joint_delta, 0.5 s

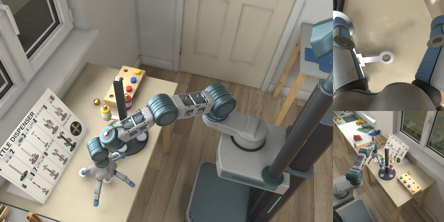R joints 9 -50 68 50 -1 62 -50, 618 324 33, -1 0 -100, -3 100 0, 160, tips 0 -118 143, 120 0 140, 0 121 140, -113 0 147. Torso joints 583. Base. Camera 219 819 1281, 16 -60 -78, -96 -29 2

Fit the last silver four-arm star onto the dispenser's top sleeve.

R554434346536496619511500t500481479i501500499m500500500r471500466 B500500500
